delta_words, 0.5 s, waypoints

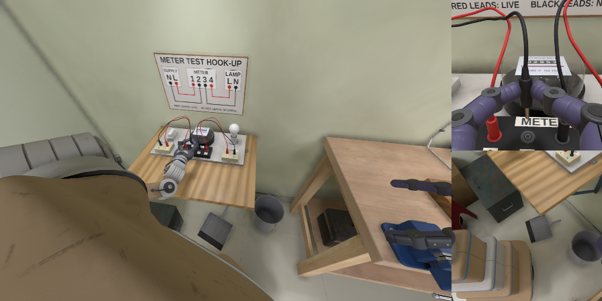R 295 248 112, -58 68 44, 71 16 69, 126, tips 0 -74 146, 0 74 147. L -186 532 596, 11 11 99, 99 -2 -11, 5, tips 0 11 145, 0 -11 145. Base. Camera 647, 0 71 70, 100 0 0

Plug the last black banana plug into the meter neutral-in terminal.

R right 0 tipaway 0 L right 1 down 15 away 1 tipaway 4 cw 2 tipleft 1 close 5t500476486i500534479 B500500500
